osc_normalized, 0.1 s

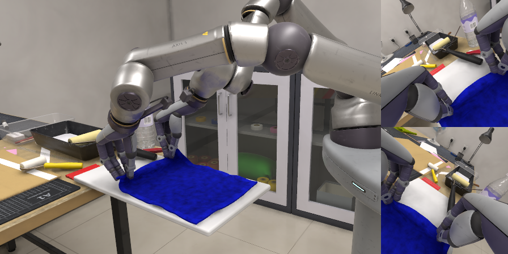R 595 -34 858, 9 9 -99, 79 -61 1, 0, tips 16 44 138, 23 54 138, 6 57 139, -12 53 134. L 694 68 853, -9 -9 -99, -66 75 -1, 0, tips 17 -42 138, 23 -58 139, 5 -56 138, -12 -53 133. Camera 571 850 1173, -4 -96 -27, -100 5 -5

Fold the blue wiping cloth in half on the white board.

[-0.008, 0.008, 0.018, 0.000, 0.000, 0.000, 1.00, -0.006, -0.037, 0.012, 0.006, 0.019, 0.006, 0.000, 0.006, 0.000, 0.000, 0.000, 0.000, -0.009, 0.007, 0.021, 0.000, 0.000, 0.000, 1.00, 0.000, 0.013, 0.000, 0.000, -0.006, 0.000, 0.000, -0.006, 0.000, 0.000, 0.000, 0.000]
